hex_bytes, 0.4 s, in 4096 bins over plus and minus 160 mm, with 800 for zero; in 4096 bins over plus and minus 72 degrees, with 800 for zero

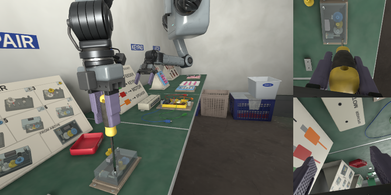R -36 159 992, -33 79 -52, 85 0 -53, 94. L -102 133 339, 0 100 1, 84 0 -55, 36. Base. Camera 320, -2 25 97, 100 7 0

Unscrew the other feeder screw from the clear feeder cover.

8008008008008008000007FE7FA77E7FA7FE561FFF800800800
